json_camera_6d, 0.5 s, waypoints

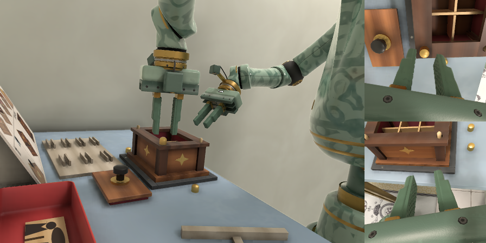R 56 1 766, -60 66 -45, -71 -19 67, 26. L -35 13 558, -10 98 19, 96 4 27, 26. Base. Camera 231, 9 -98 -18
{"right": {"position": [0.056, 0.001, 0.766], "rotation": [-0.358, -0.727, -0.585, -0.712, -0.193, 0.675], "gripper": 0.026}, "left": {"position": [-0.035, 0.013, 0.558], "rotation": [-0.255, -0.205, 0.945, 0.962, 0.045, 0.270], "gripper": 0.026}, "base": [0.000, 0.000, 0.000]}

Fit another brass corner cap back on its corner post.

{"right": {"position": [0.056, 0.001, 0.765], "rotation": [-0.358, -0.727, -0.586, -0.712, -0.193, 0.675], "gripper": 0.026}, "left": {"position": [0.026, 0.044, 0.533], "rotation": [-0.253, -0.204, 0.946, 0.963, 0.044, 0.267], "gripper": 0.026}, "base": [0.000, 0.000, 0.000]}
